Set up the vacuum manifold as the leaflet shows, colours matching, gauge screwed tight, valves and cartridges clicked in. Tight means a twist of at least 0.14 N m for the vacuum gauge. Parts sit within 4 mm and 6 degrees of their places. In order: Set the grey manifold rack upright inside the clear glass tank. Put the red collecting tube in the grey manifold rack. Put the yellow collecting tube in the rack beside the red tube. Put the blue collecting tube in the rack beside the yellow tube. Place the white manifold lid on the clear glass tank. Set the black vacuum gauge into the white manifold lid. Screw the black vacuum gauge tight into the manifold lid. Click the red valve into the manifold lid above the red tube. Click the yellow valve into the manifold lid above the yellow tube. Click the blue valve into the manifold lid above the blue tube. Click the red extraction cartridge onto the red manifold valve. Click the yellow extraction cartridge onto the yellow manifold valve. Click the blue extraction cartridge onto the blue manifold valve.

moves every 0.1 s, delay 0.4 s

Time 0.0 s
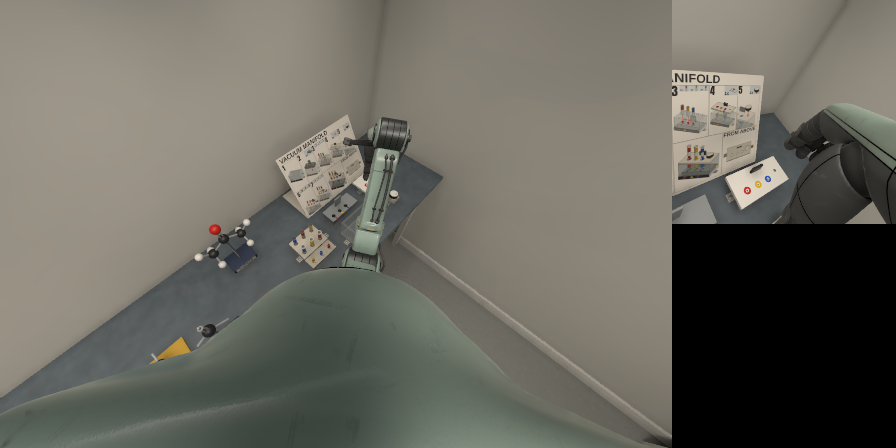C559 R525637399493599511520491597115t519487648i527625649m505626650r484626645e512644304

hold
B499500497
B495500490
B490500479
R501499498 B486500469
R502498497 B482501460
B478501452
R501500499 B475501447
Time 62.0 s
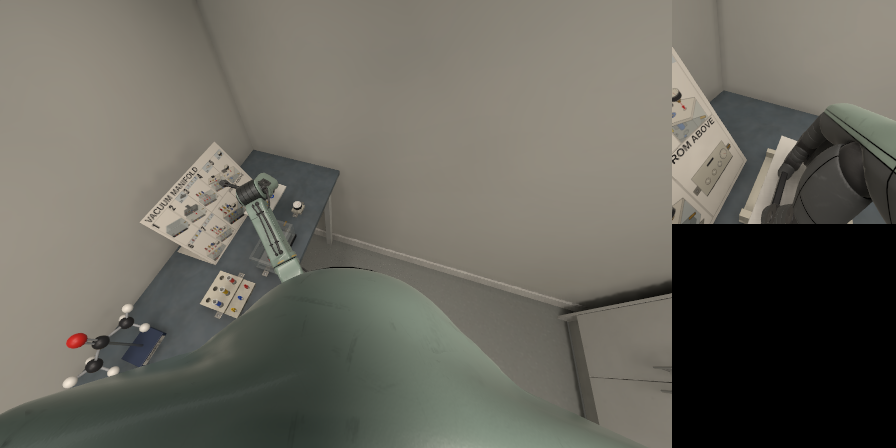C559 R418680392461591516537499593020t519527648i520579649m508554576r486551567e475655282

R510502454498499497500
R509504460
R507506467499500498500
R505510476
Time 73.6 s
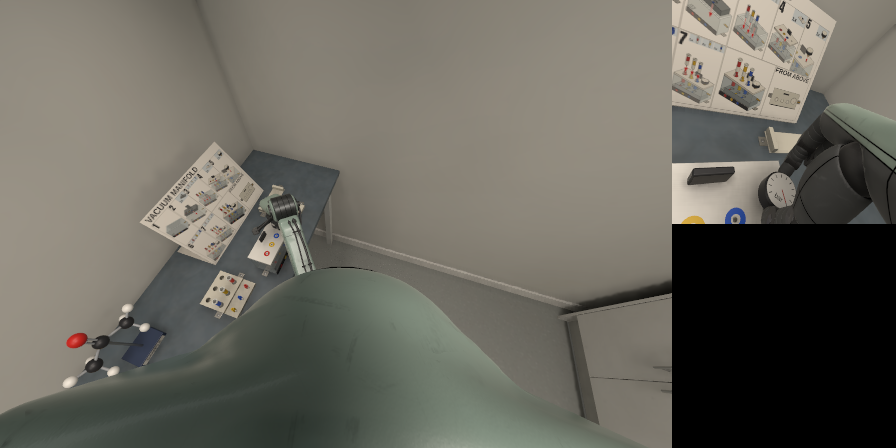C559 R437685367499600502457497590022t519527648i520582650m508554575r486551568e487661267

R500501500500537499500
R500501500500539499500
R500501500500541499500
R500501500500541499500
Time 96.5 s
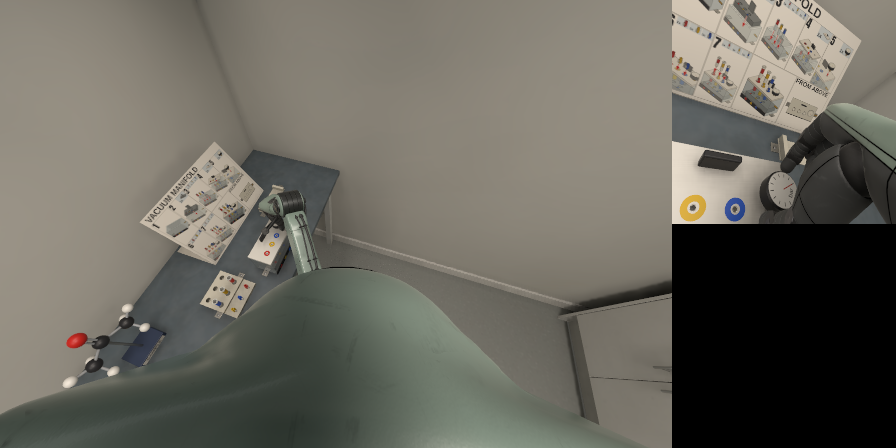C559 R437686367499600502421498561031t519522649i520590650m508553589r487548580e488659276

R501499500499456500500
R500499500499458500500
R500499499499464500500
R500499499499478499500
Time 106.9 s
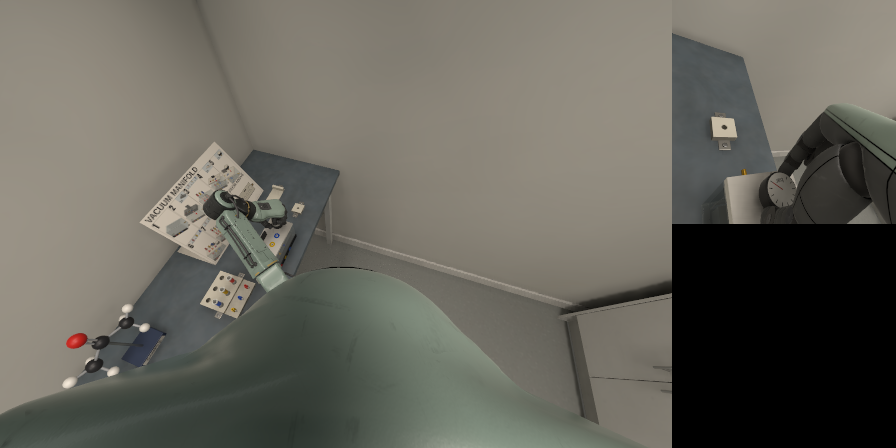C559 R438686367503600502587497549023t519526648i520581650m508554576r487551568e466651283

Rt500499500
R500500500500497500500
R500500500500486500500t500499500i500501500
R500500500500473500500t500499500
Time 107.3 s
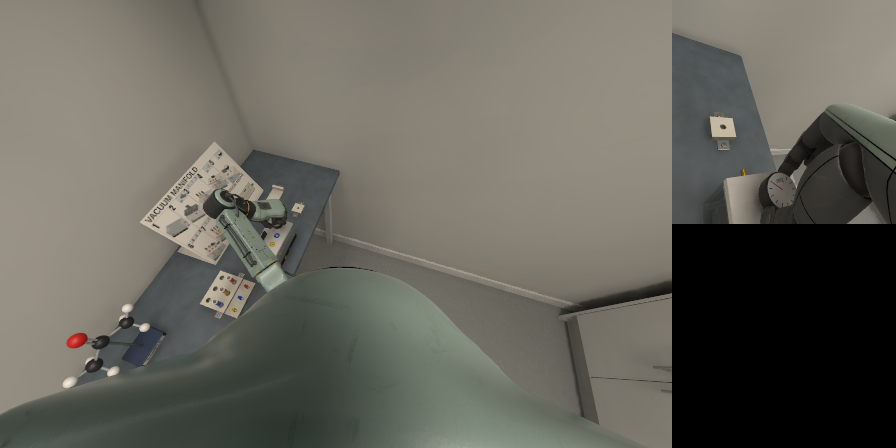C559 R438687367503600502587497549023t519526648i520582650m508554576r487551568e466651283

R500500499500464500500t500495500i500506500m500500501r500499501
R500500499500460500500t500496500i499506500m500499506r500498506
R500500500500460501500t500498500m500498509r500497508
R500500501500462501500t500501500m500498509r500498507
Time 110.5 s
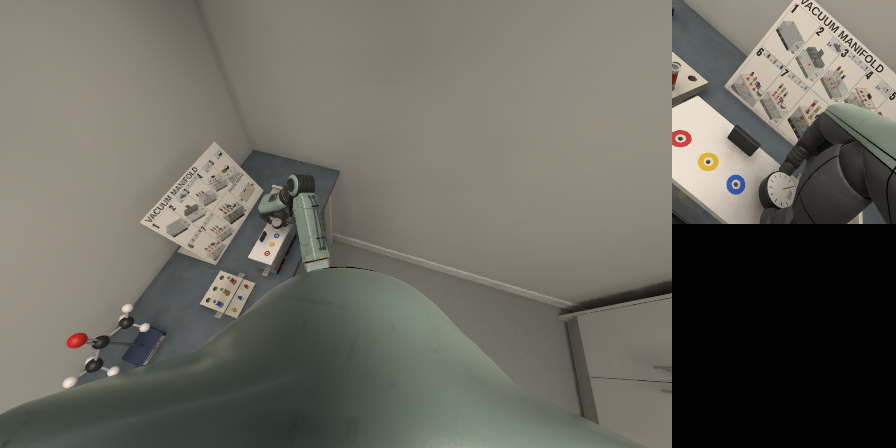C559 R437687367498600500403498523023t519526648i520583650m508552589r487548579e488656284

R500500500501535500500m500500496r500500497
R500500500501535499500i501484496m500500496r500501497
R500500500500534499500m500500496r500501497
R500500500500534500500
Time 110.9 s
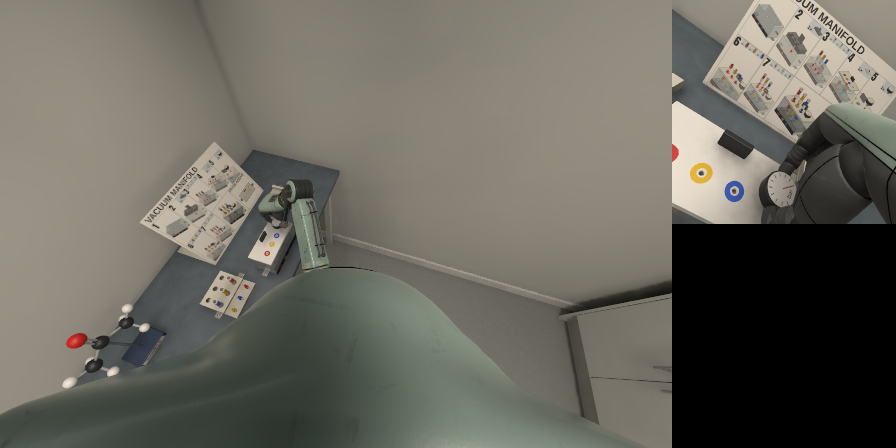C559 R437687367498600500414498550021t519527648i521582650m508552584r487548575e488659276

R501500500501534500500m500501497r500501497
R501500500501534499500
R500500500500534499500
R500500500500534500500m500501499r500502499
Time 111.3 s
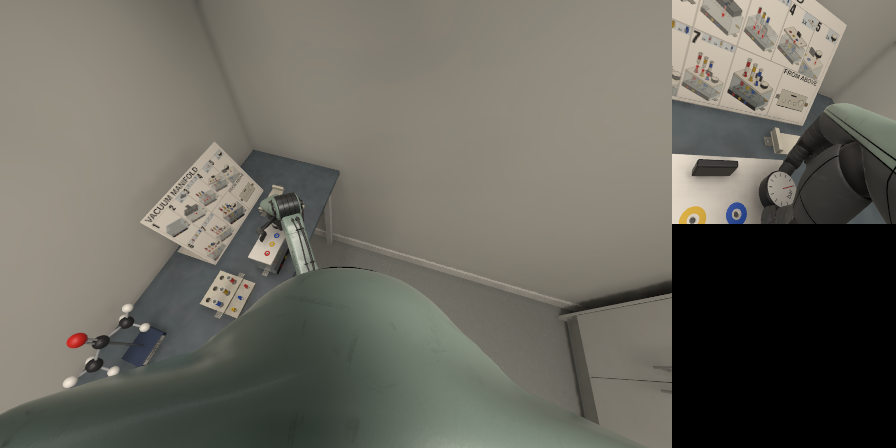C559 R438687367499600501450499587021t519527648i520582650m508552579r487549571e487661268

R501500500500535500500
R501500500500537499500
R502500500500537499500
R502500500500535499500t506517496
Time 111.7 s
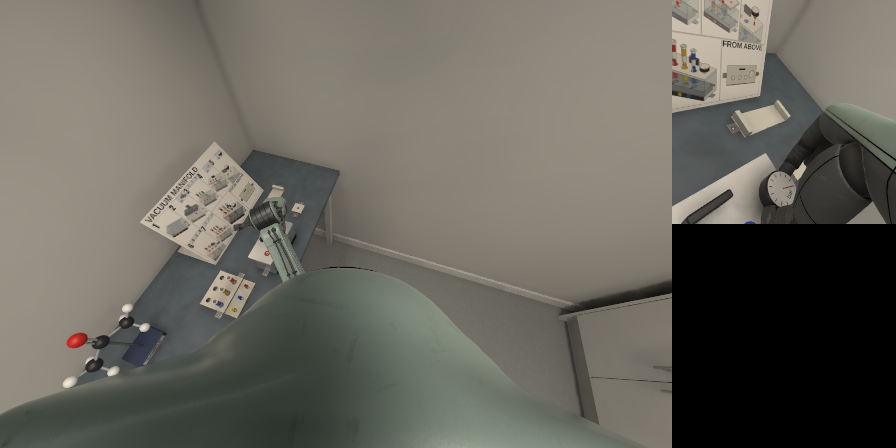C559 R438687367500600501500499600022t518527648i520582650m508553576r487550568e483660267

R501500500500527500500
R500500500500514500500t509517497
hold
hold
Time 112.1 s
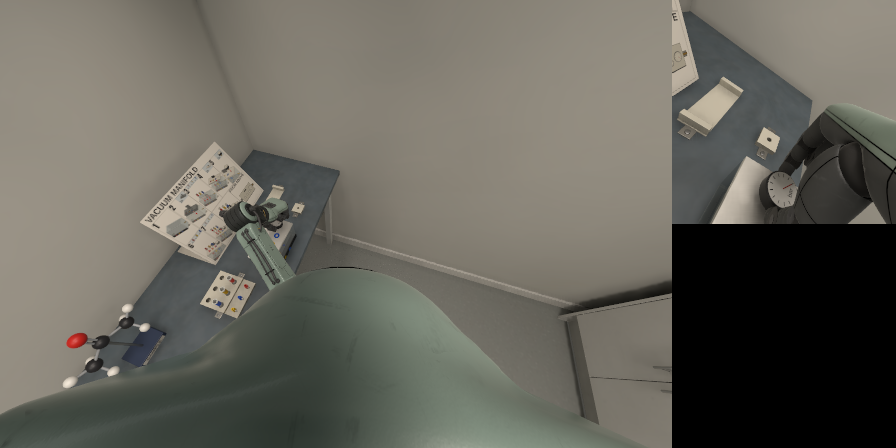C559 R438687367501600502551498586022t515527648i520582650m508554576r487552568e475657274

Rt510517497i502486497
Rt505509499i501492499
R499499501t500501500i500499500
Rt500499500i500500499
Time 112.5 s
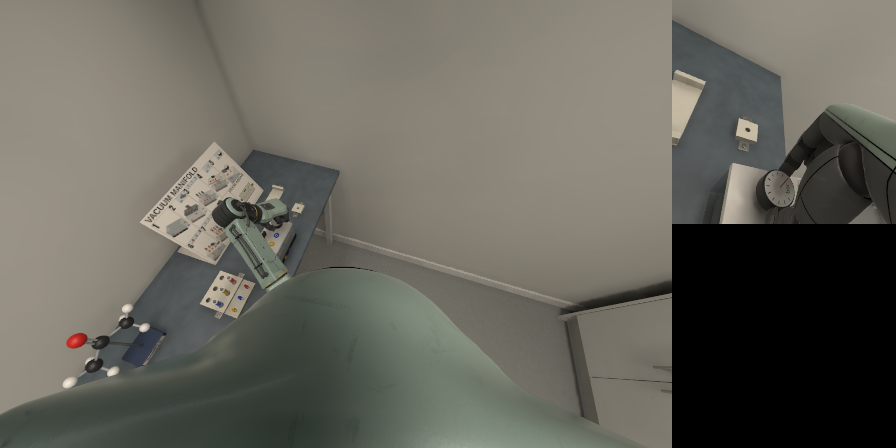C559 R438687367501600502566498575021t515528648i520581649m508554576r487552568e472656276

R499499501i500501500
Rt501500500
Rt501499500i500501500
R500495500500499500500t501496500i500504500
R499484499499496499500t503494500i500507500m500499506r500498505
R497477496499489498500t503497500m500498509r500497508
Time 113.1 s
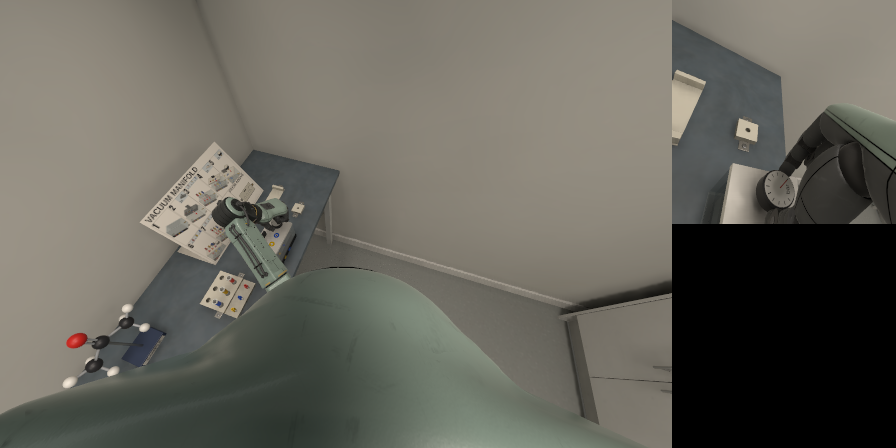C559 R438686367501600502566498575024t514526648i520583650m508554576r487552568e472656276

R494478489499479497500t503499500m500498509r500497508
R491485482498472496500m500500507r500499506
R489491478498469496500r500500504
R488496477499469496500m500500503
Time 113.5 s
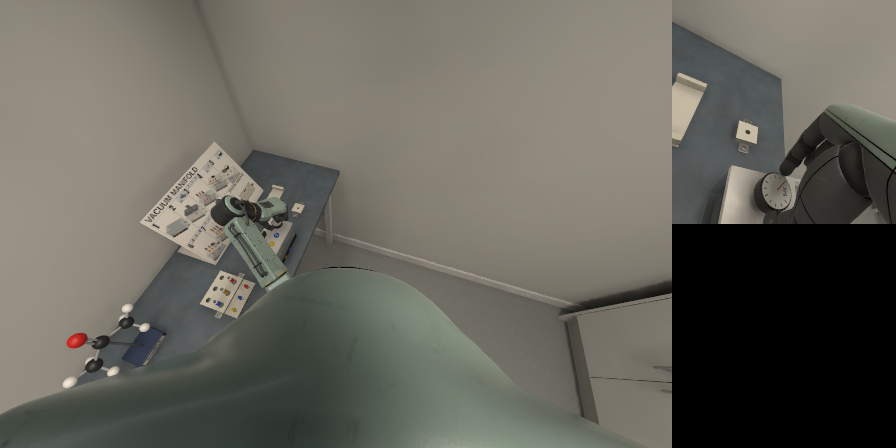C559 R438682367502600501563498578031t517521648i520589650m508553579r487551571e472656276

R488500477500469496500
R488503477501469496500
R488504476501469496500
R488505475501470496500
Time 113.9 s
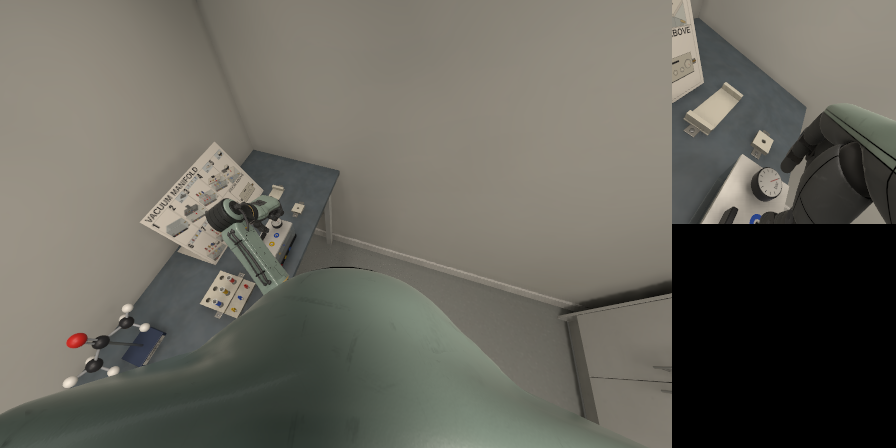C559 R434676359508600501525497597032t519521648i520591650m508553588r487549579e477659269

R488506476501470496500
R489507476502469497500
R489508477502469498500
R489509477502469498500
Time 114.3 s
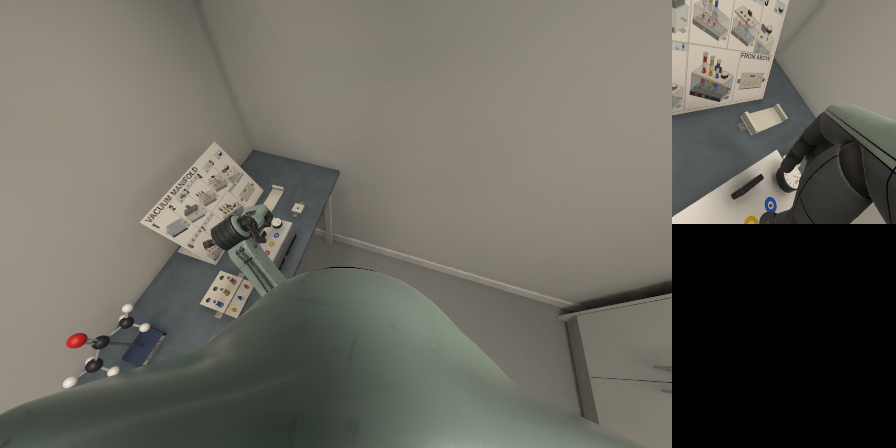C559 R429677349513599508477496597031t519521648i520591650m508552589r487549579e484662259

R490510477503469498500
R490510477504470498500
R490511478503470499500
R491512478503469499500
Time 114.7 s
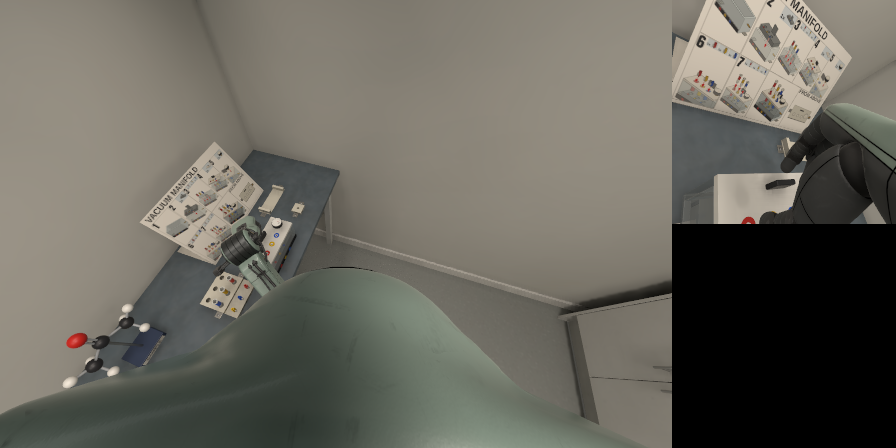C559 R423680339513598517435495576031t519521648i520591650m508552589r487549579e492663251

R491513479504469500500
R492514479504469500500
R492515480503469501500
R492516481503469501500
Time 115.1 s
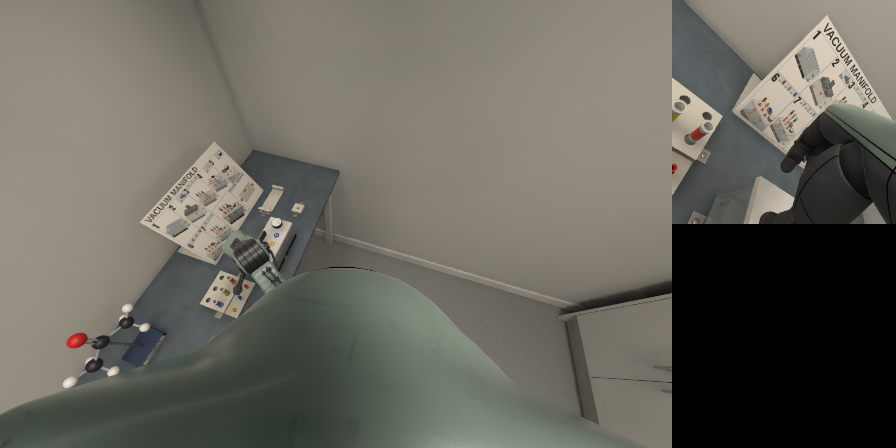C559 R418684329505596528408494538031t519521648i520591650m508552589r487549579e497664246

R493518482503469501500
R494519484503469502500
R495521486503469502500
R496522489502472502500
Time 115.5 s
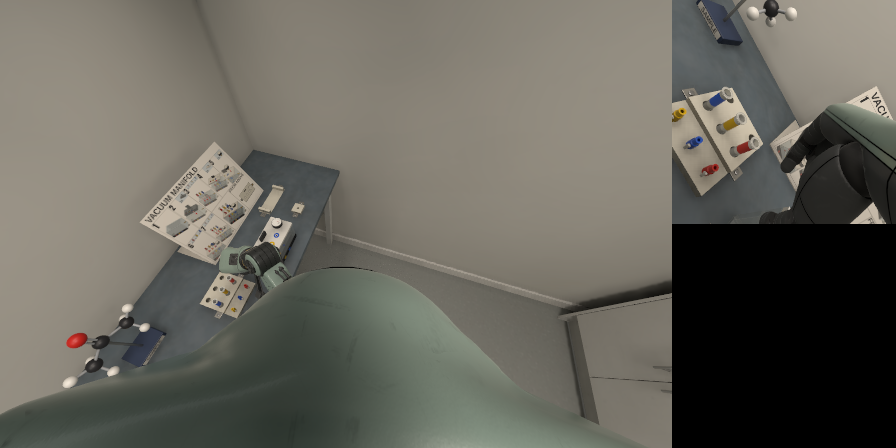C559 R414690320490594533401493492031t519521648i520591650m508552589r487549579e498663244

R497523493501479502500
R499520497500487502500
R500510499500494501500
hold
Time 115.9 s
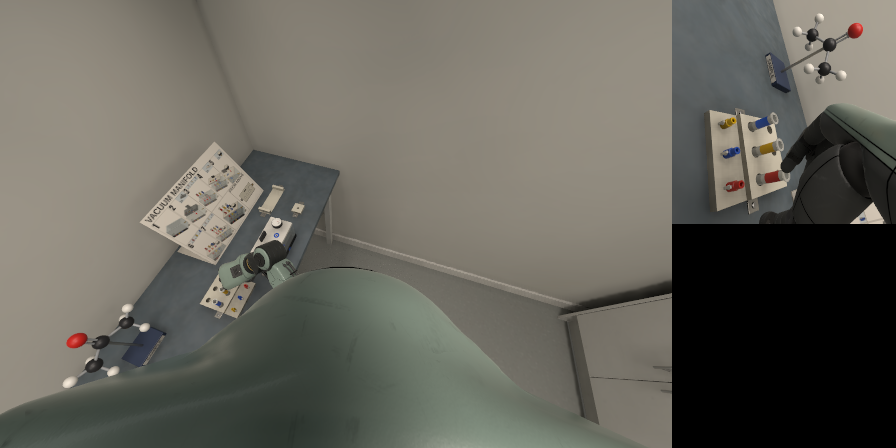C559 R410698313473591531415492447031t519521648i520591650m508552589r487549579e496664247

hold
hold
R501506500500502499500t501503500i500497500
R501513499500504499500t501504500i500496500
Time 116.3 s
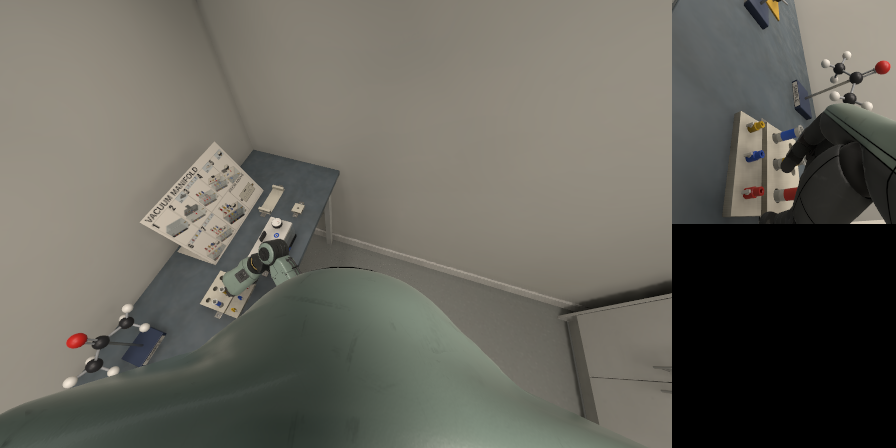C559 R409704311466590526426491434031t519521648i520591650m508552589r487549579e495663248

R501515498t501504500i500496500
R501512499500502500500t500504500i500496500
R501507500i500496500
Rt500503500i500496500
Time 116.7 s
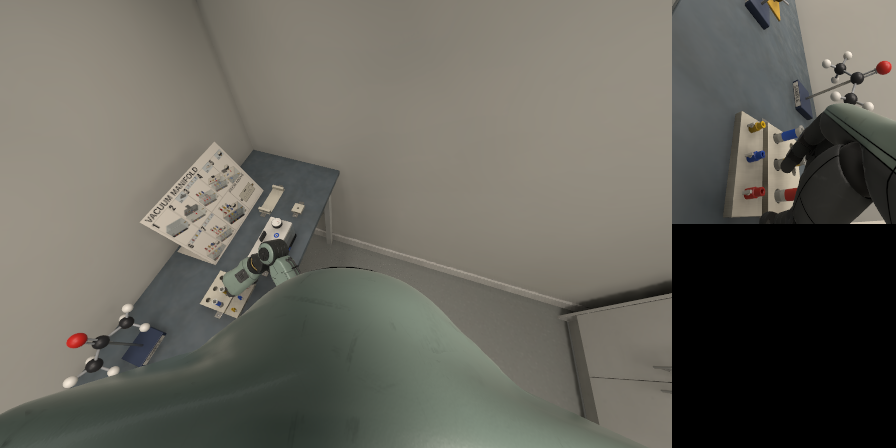C559 R410706311467591527424492435029t519523648i520589650m508552589r487549579e496664247

Rt500503500i500495500
Rt500503500i500495500
Rt500503500i501495500
Rt500503500i501495500
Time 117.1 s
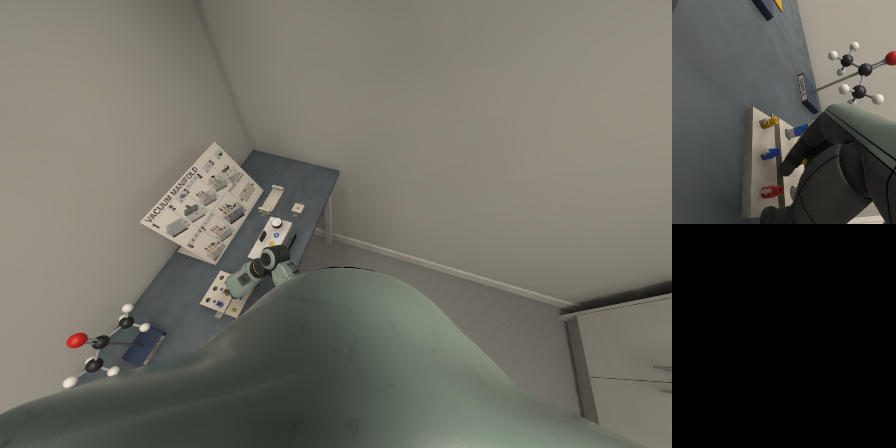C559 R410711311468591527423492437022t520527648i520584650m508552589r487549579e496664247

Rt500503500i501495500
Rt500504500i500495500
Rt500504500i500495500
Rt499504500i500495500
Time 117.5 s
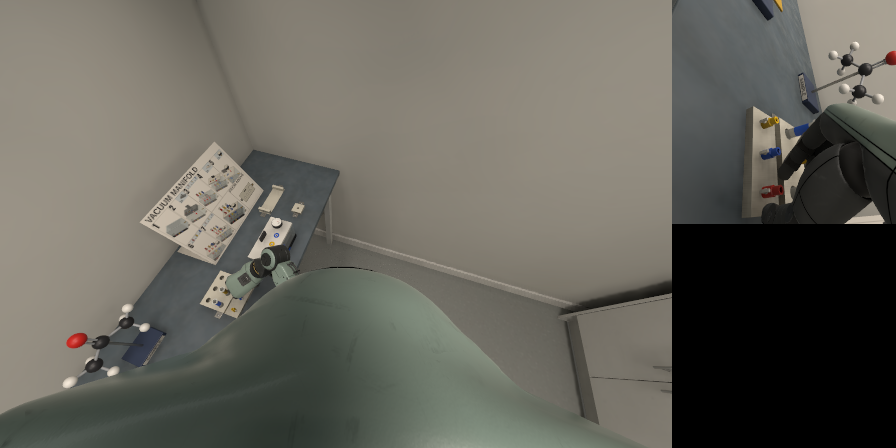C559 R410711311468591528423492437016t520530648i521578650m508552589r487549579e496664247

Rt499504500i500495500
Rt500504500i501495500
Rt500504500i500495500
Rt500504500i501495500
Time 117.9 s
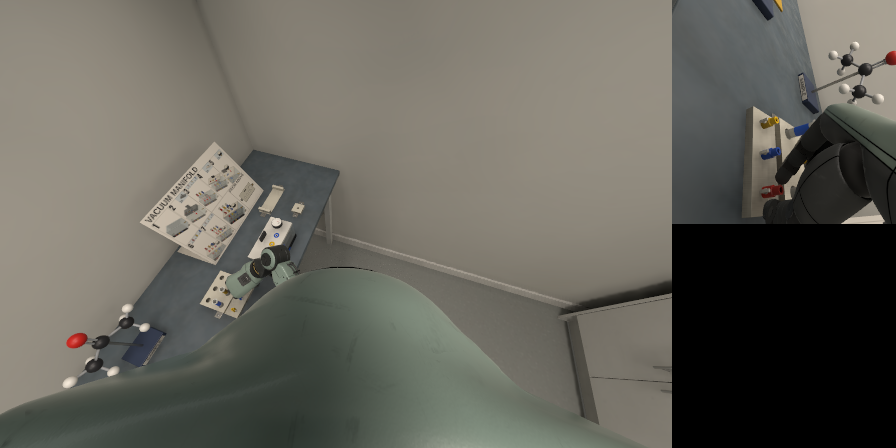C559 R410711311468591528423492437008t520535648i521572650m508552589r487549579e496664247

Rt500504500i500499500
Rt501502499i501496498
Rt501506498i501491497m500500497r500500498
Rt501509497i502488496m500499496r500500496
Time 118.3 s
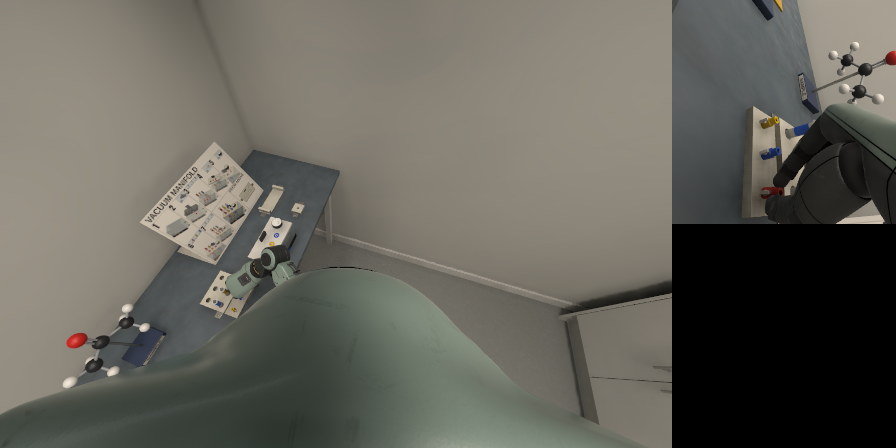C559 R410710311468591528423492437001t519539649i522567651m508552589r487549579e496664247

Rt501510497m500500496
Rt501510497i502489496m500500496r500500497
R500498501m500500496r500500497
R500488501m500500496r500500497
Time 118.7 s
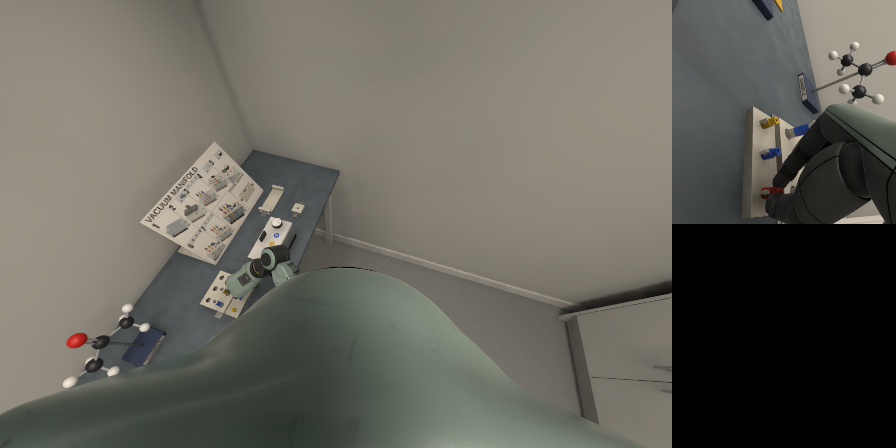C559 R410710311468591527423492437000t520540648i522565650m508552588r487549578e496664247

R501477502m500500496r500501497
R505469505m500500496r500501497
R509465510500501500500
R513463517499502500500m500501498r500501497
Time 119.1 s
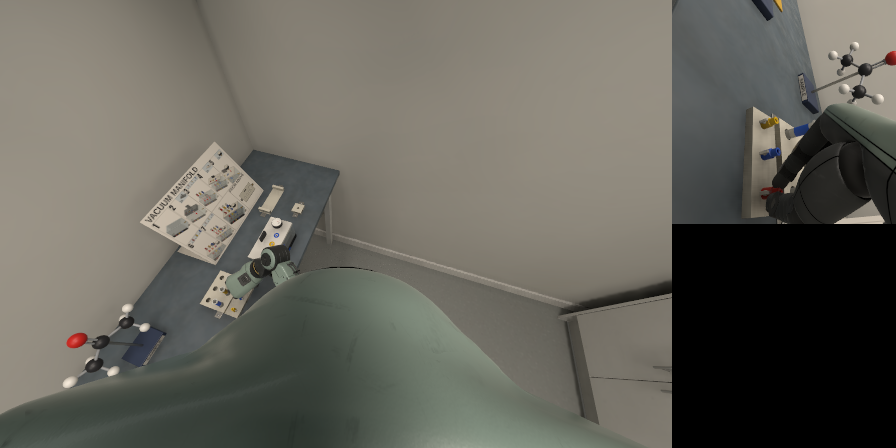C559 R410710311468591527423492437000t520541648i522565650m508552582r487549573e496664247

R518464522499502500500
R522466526500502500500
R524470529m500501499r500501499
R523476529500501500500
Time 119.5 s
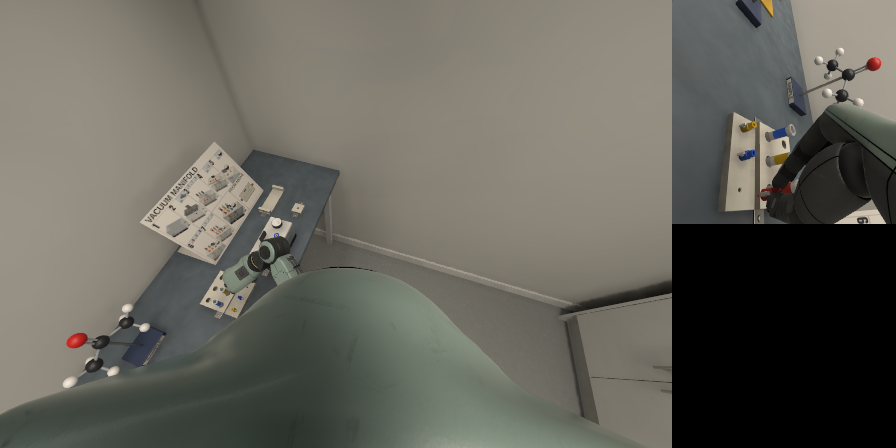C559 R413696314468590528422492438000t519541648i522565650m508552578r487550570e494663250

R521483527
R519492523499501499500
R516499519500502499500
R510508513t502508498i501491497
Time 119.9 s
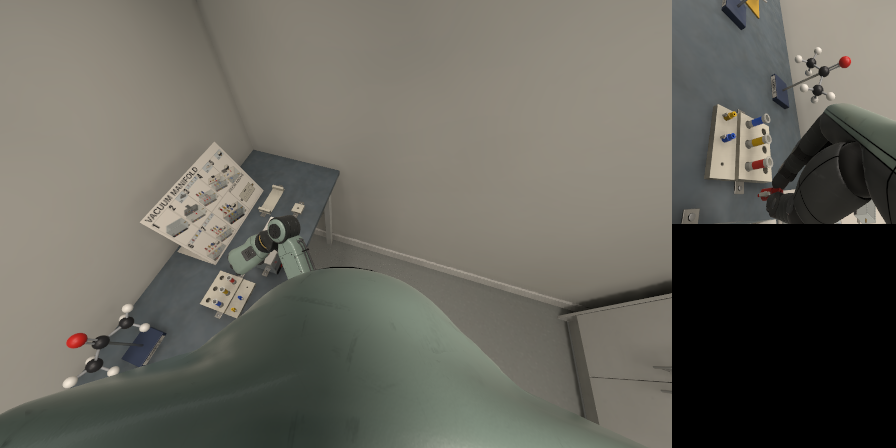C559 R423681326468590529421491440000t519541648i522565650m508553577r487551568e492663259

R505513506t502505499i501494498
R502510502t502504500i501495499m500500501r500499501
Rt501504499m500500502r500499502
Rm500499503r500499503
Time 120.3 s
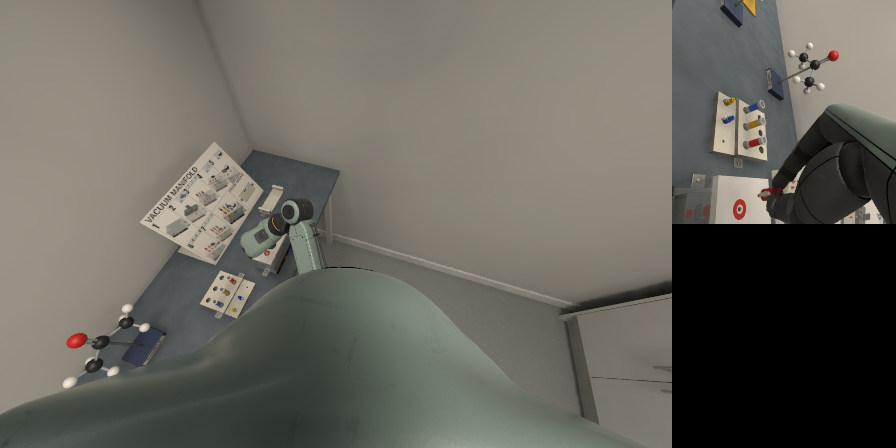C559 R430679335469590529419491442000t519541648i522565650m508554576r487552567e492662264

hold
hold
R500501499500498501500
R500502498501496501500
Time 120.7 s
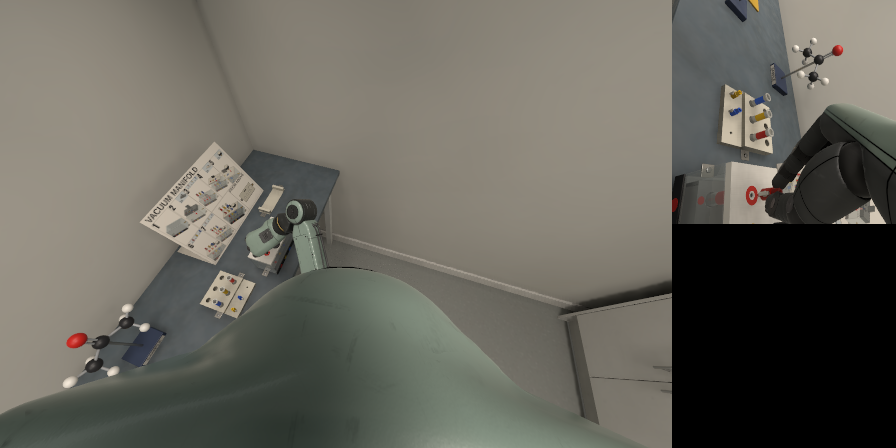C559 R431682336469590529419491442000t520540649i522565651m508554578r487551569e492662264

R501503499501496500500
R500503500501498500500
R500503500
R500505499
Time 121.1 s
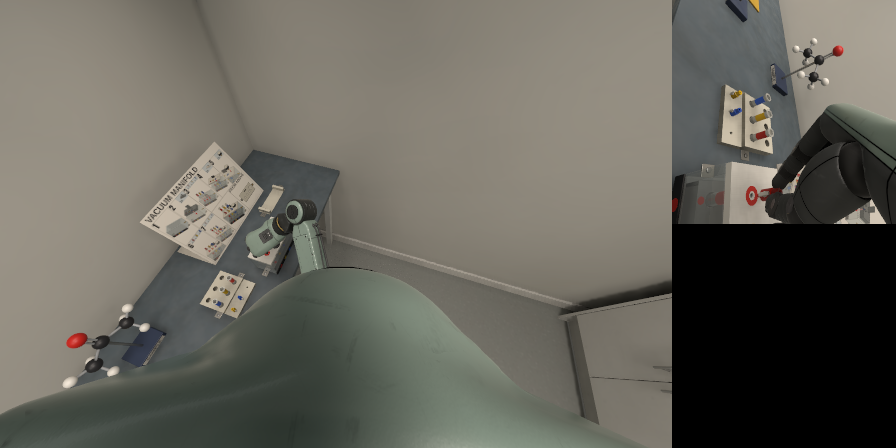C559 R431682336468590529421491440000t520540648i522565651m508553579r487550571e492662264

R500505500
R500504500
hold
hold
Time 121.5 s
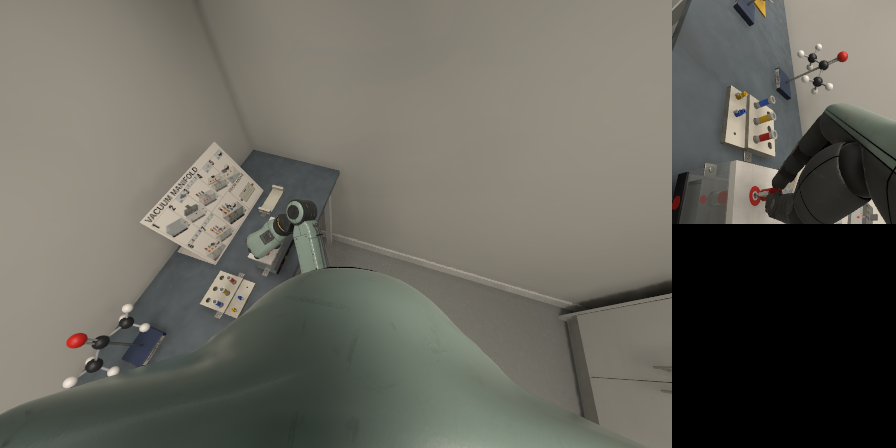C559 R431684336467590529422492438000t520540648i522565651m508553579r487550571e492662264

R500501500t501506499i500494498
Rt501507498i501493497m500501499r500500499
R500501500500499500500t502508498i502491497m500501498r500501498
R500503501t502509497i502490496m500501498
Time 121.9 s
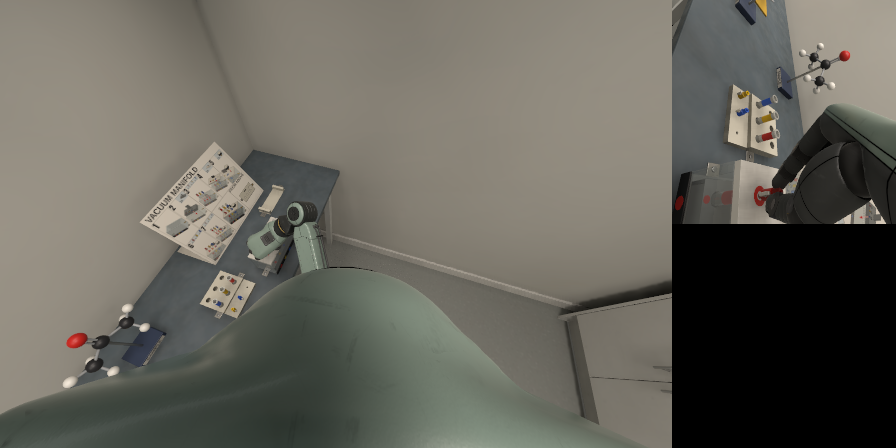C559 R431685336467590529422491438000t520540648i522565651m508553579r487550571e492662263

R500506501t502509497m500500498r500501498
R500507501t502510498i501489496
R500507500t502509498m500500499
R500506500
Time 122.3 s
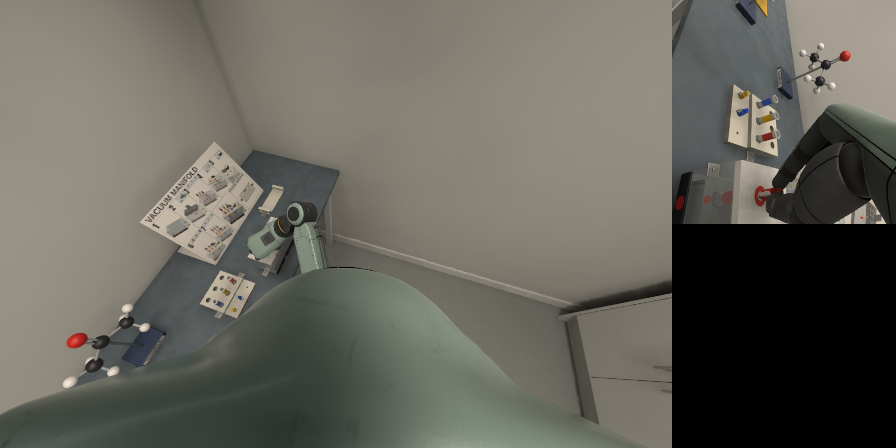C559 R431685336467590529423492437000t520541648i523565650m508554578r487551569e492662264

hold
hold
R500503501t502507498i501491497
Rt501502499i501497499
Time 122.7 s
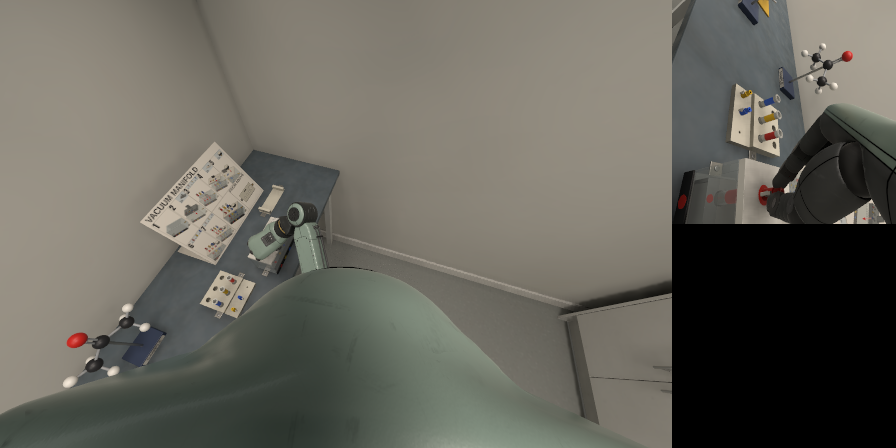C559 R431687336466590529423491437000t519541648i522565650m508554576r487552568e492662263

Rt500499500i500501500
hold
Rt500499500i500501500
R499500500t500499500
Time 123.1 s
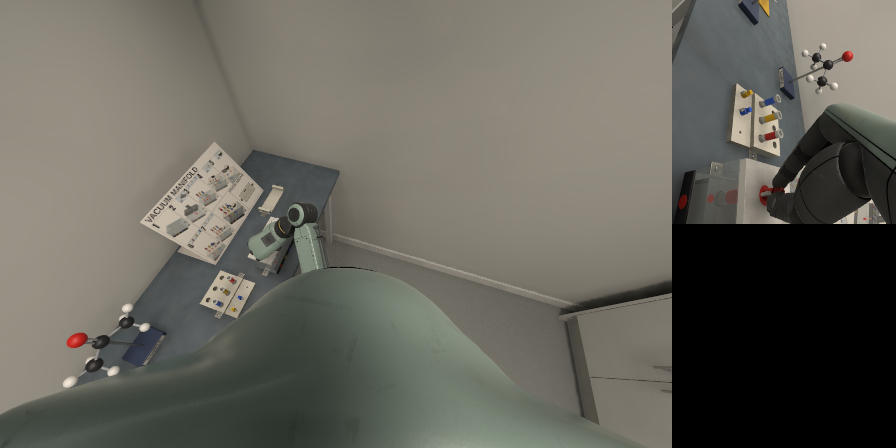C559 R431687336466590529423491437000t519541648i522565650m508554576r487552568e492662263

R499491500t501497500i500502499
R498482498t501493500i499509499m500499503r500499503
R494481491t501490501i498513500m500497505r500499506
R489486482500501500500t500489500i498513500m500499509r500499506
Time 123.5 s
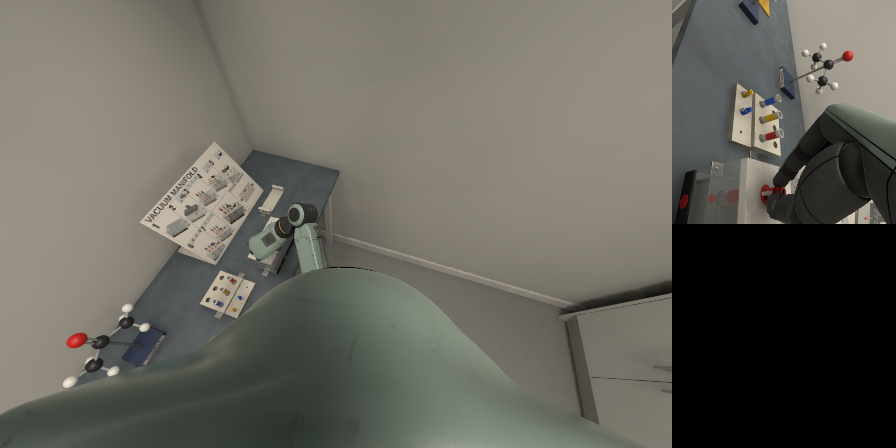C559 R431687336467590529423491437002t518540648i522568651m508554576r487552568e492662263

R482493471500502500500t500493500i499509500m500501506r500499506
R477500462500502500500t500497500m500500504r500498505
R474507457499502500500t500501500m499500503r500498505
R472511455499503501500r500499503
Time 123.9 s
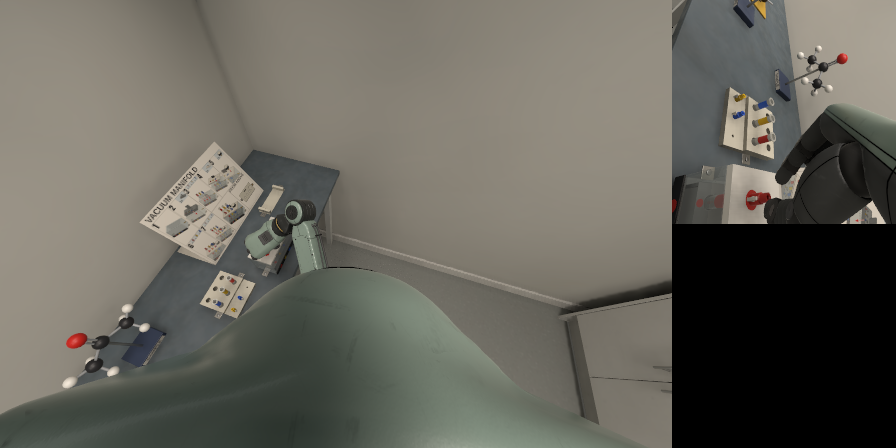C559 R429681333467590529422492437015t519531649i521578650m508552580r487551572e492662262

R472515455500503501500m500500503
R473519456500502501500
R475523459500502501500
R478526463500502501500m500501501
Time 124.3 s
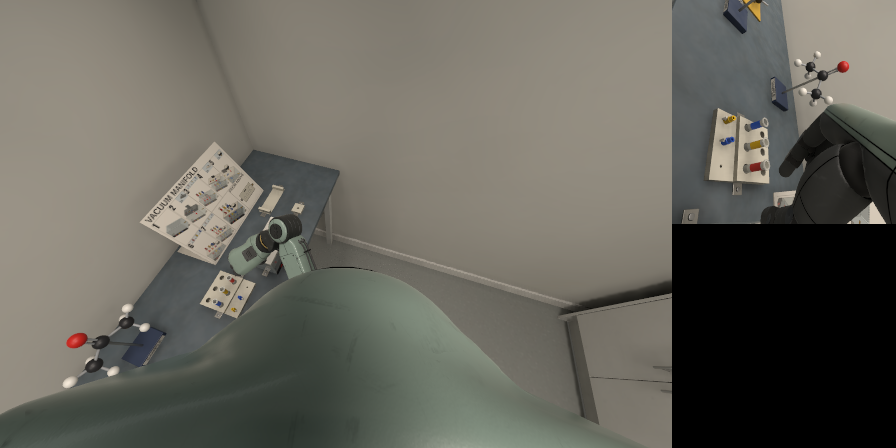C559 R419682317469590530420492440022t519527648i520584650m508552587r487548579e495663249

R483528471
R488528479499501502500
R493527488
R497523494500501501500
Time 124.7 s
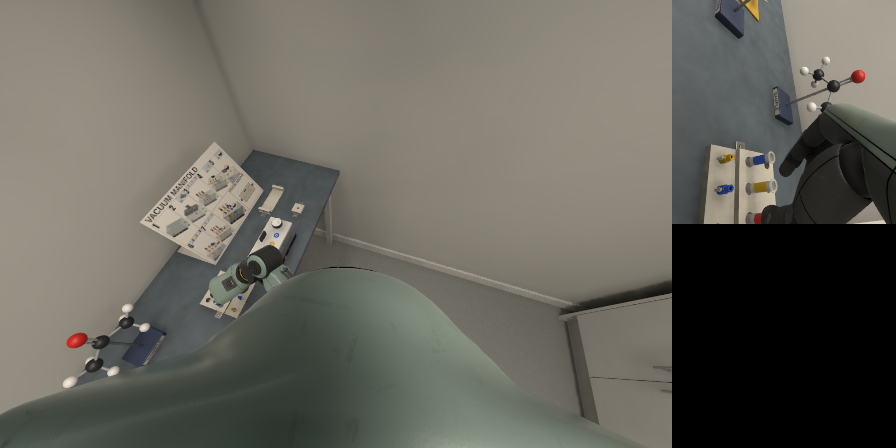C559 R407691298470590532418493444022t519528648i520585650m508552589r487548580e503663239

R499514498
hold
hold
hold
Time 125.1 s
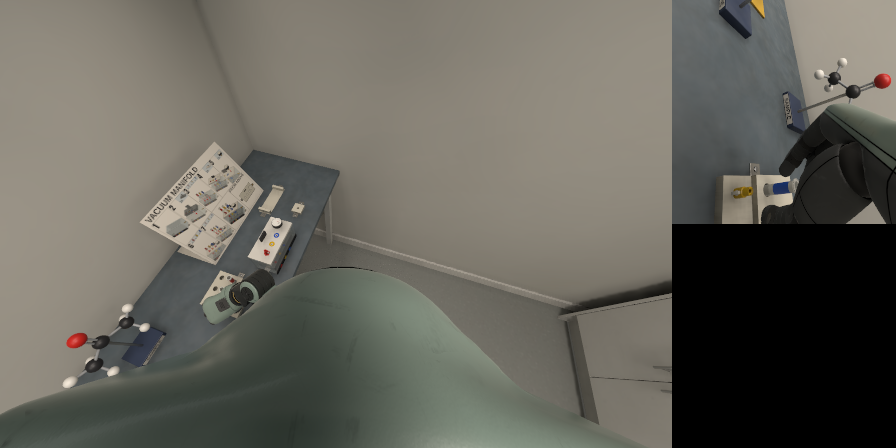C559 R402702290470590531417491445022t519528648i520585650m508553590r487548580e507663237

R500506501500499500500t500503500i500498500
R500513500499498500500t500504500i500496500
R500514500t500504500
R500512500500499500500t500503500i500496500
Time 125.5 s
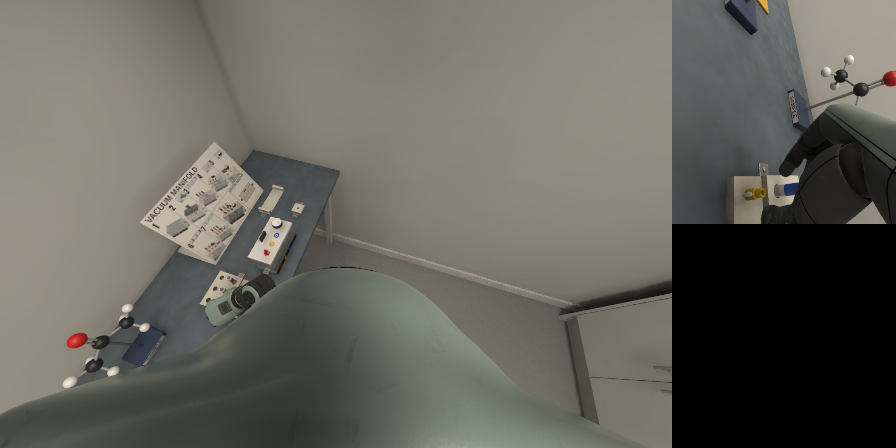C559 R402704290469590532417491445022t519528648i520585650m508553590r487548580e508662236

R500507500t500503500i500496500
Rt500503500i500496500
Rt500503500i500496500
Rt500503500i501496500
